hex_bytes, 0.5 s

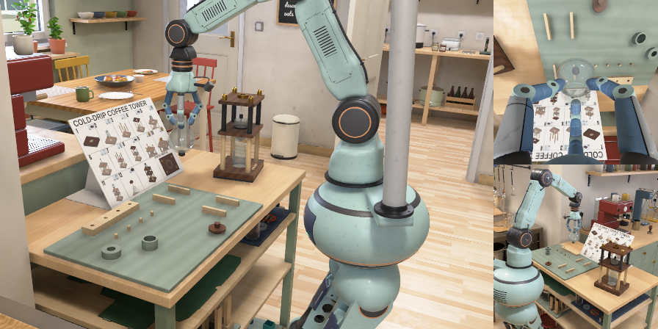R -173 370 1403, 0 100 0, -84 0 -54, 36, tips 0 -26 145, 23 13 146, -22 13 146. Base. Camera 657, 1 33 94, 100 -4 0

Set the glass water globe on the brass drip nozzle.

5343AC560800804A7BD98800800800800800800800800800800800800
